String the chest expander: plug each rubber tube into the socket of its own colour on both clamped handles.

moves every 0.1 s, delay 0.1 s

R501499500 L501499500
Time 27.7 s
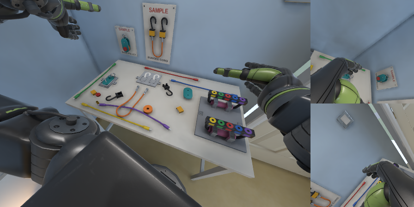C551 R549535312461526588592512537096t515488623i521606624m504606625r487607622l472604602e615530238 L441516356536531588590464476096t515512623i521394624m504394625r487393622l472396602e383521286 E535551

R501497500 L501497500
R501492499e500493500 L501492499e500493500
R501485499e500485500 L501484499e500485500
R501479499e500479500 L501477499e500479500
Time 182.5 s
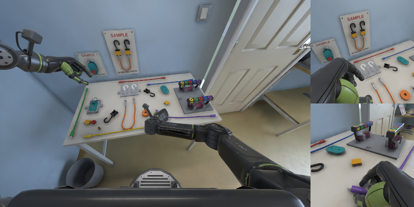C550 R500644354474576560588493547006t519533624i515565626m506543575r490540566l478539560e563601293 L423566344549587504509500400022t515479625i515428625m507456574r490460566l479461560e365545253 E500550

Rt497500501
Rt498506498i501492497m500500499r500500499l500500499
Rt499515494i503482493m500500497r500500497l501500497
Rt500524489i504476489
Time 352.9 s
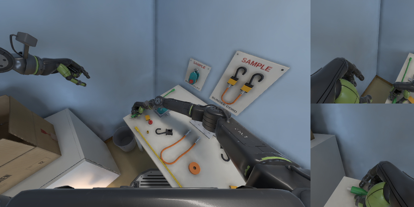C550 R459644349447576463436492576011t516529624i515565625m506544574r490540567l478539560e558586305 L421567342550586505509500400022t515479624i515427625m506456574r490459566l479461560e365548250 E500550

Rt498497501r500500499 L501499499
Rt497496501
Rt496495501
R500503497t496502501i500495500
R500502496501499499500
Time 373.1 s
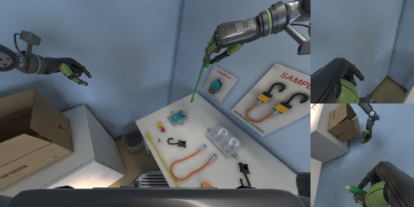C550 R541541340479589541402480494004t518533624i516558626m507545563r490543556l478542551e620539276 L422567343549587505509500400022t515479624i515427625m506456574r490459566l479461560e364548252 E500550

R455497480511495498500e491494513
R456498481511495498500e488491515
R455497481511495499500e486490517
R455498481511495498500e483487519
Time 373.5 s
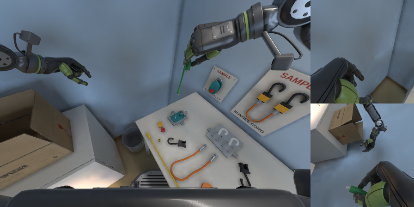C550 R522540332479582553402485484004t518533624i516558626m507545563r490543556l478542551e616536281 L422566343549587505509500400022t515479624i515427625m506456574r490459566l479461560e365548252 E500550

R455497481511495498500t499513496i502487495e479485521
R455497481511495498500e477483521
R456497481511495498500
R458497481511495498500
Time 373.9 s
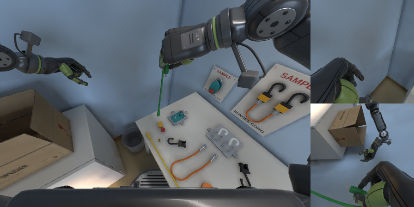C550 R500539323477572566404493474004t517533624i516558626m507545563r490543556l478542551e604527293 L422567343549587505509500400022t515479624i515427625m506456574r490459566l479461560e365548252 E500550

R463498483509495499500
R469498486508496499500
R478498489506497500500
R485498492504498500500
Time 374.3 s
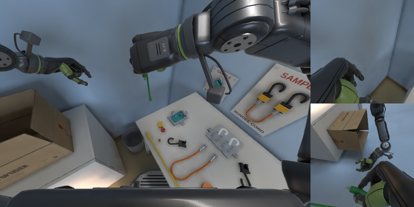C550 R484539317474564573406499467004t517533624i516558626m507545563r490543556l478542551e593522299 L422567343550587505509500400022t515479624i515427625m506456574r490459566l479461560e365548252 E500550

R493498495
R499499498501500500500
hold
R502499499
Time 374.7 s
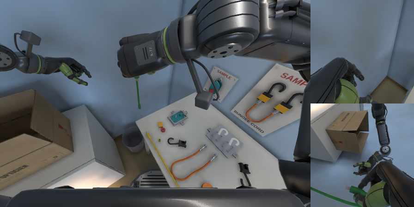C550 R481538316473562574406500466004t517533624i516558626m507545563r490543556l478542551e590521300 L422567343549587505509500400022t515479624i515427625m506456574r490459566l479461560e365548252 E500550

hold
hold
hold
R502498499
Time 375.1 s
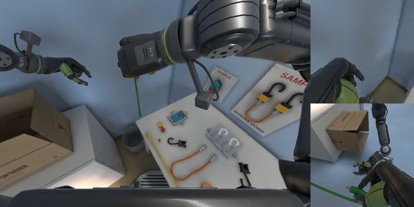C550 R481538316473562574406500466004t517533624i516558626m507545563r490543556l478542551e590521300 L422567343550587505509500400022t515479624i515427625m506456574r490459566l479461560e365548252 E500550

hold
hold
hold
hold
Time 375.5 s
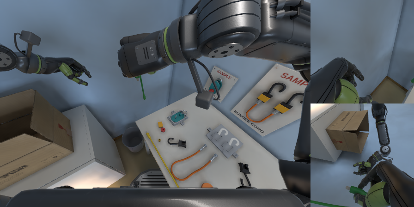C550 R482538316473562574406500466004t517533624i516558626m507545563r490543556l478542551e591521300 L422567343550587505509500400022t515479624i515427625m506456574r490459566l479461560e365548252 E500550

B499500496
B497499489
B494499481
B491498475
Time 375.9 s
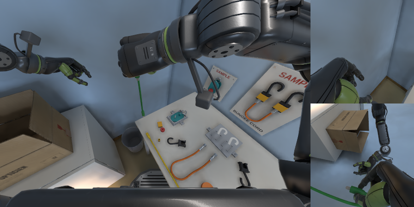C550 R482538316473562574406500466004t517533624i516558626m507545563r490543556l478542551e591521300 L422567343550587505509500400022t515479624i515427625m506456574r490459566l479461560e365548252 E500550

B489498469
B487498462
B485498455
B483497449
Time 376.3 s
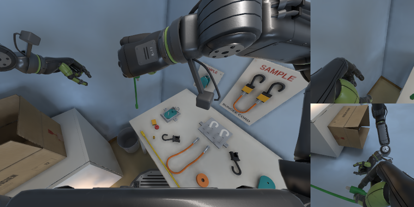C550 R482538316473562574406500466004t517533624i516558626m507545563r490543556l478542551e592521297 L422566343549587505509500400022t515479624i515427625m506456574r490459566l479461560e365548253 E500550

B482496444
B480496439
B478497435
B476497430
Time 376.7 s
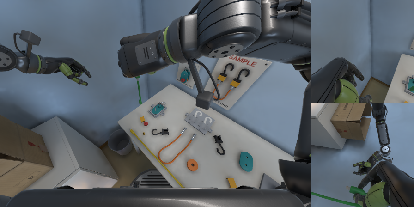C550 R482538316473562574406500466004t517533624i516558626m507545563r490543556l478542551e593521296 L422567343550587504509500400022t515479624i515427625m506456574r490459566l479461560e366548254 E500550

B476496427
B475496423
B473496420
B472496418
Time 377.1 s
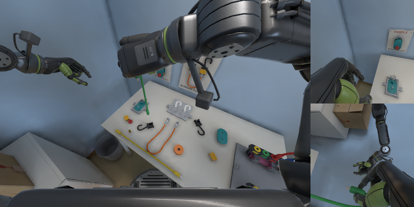C550 R481538316473562574406500466004t517533624i516558626m507545563r490543556l478542551e591521300 L422567343550587505509500400022t515479624i515427625m506456574r490459566l479461560e365548252 E500550

B472496416
B472496415
B471496415
B471496415
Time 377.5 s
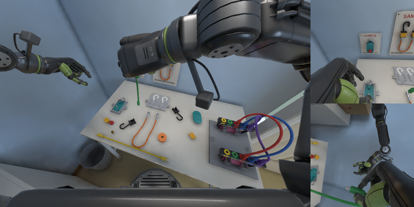C550 R481538316473562574406500466004t517533624i516558626m507545563r490543556l478542551e593521295 L422567343549587505509500400022t515479624i515427625m506456574r490459566l479461560e366548255 E500550

B472496415
B472496416
B473496418
B474497421
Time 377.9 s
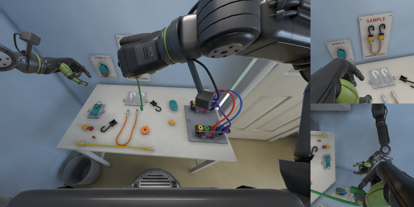C550 R481538316473562574406500466004t517533624i516558626m507545563r490543556l478542551e593521296 L422567343549587504509500400022t515479624i515427625m506456574r490459566l479461560e366548255 E500550

B474497422
B475496425
B477496430
B478496435
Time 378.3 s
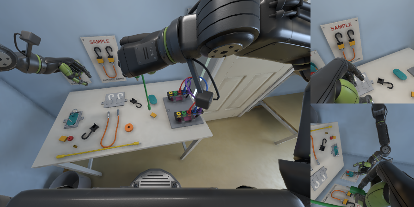C550 R481538316473562574406500466004t517533624i516558626m507545563r490543556l478542551e593521297 L422567343550587505509500400022t515479624i515427625m506456574r490459566l479461560e366548254 E500550

B479497439
B481497443
B483497449
B485497455
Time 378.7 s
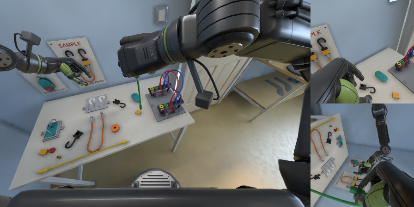C550 R481538316473562574406500466004t517533624i516558626m507545563r490543556l478542551e592521298 L422567343549587505509500400022t515479624i515427625m506456574r490459566l479461560e365548254 E500550

B487498461
B489498468
B492498475
B494499481
